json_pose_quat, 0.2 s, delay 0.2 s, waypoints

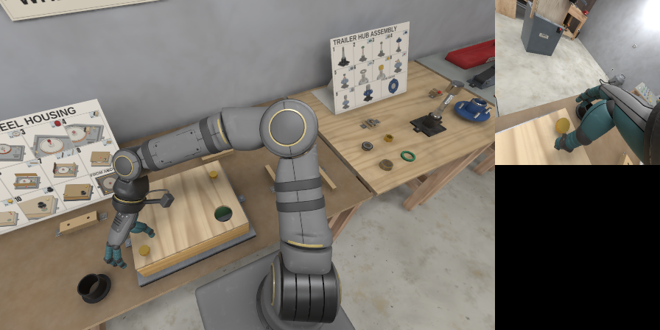R 299 278 927, -11 -7 -99, -50 87 0, 71, tips 13 -2 104, 18 82 105, 3 81 105. Base. Camera 9 128 1484, 57 -26 -78, -41 -91 0
{"arm": {"position": [0.299, 0.278, 0.927], "rotation": [0.061, 0.258, -0.964, 0.018], "gripper": 0.071, "thumb": [0.013, -0.002, 0.104], "index": [0.018, 0.082, 0.105], "middle": [0.003, 0.081, 0.105]}, "base": [0.000, 0.000, 0.000]}

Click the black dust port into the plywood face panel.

{"arm": {"position": [0.297, 0.293, 0.928], "rotation": [0.109, 0.073, -0.991, 0.009], "gripper": 0.072, "index": [0.018, 0.081, 0.105]}}
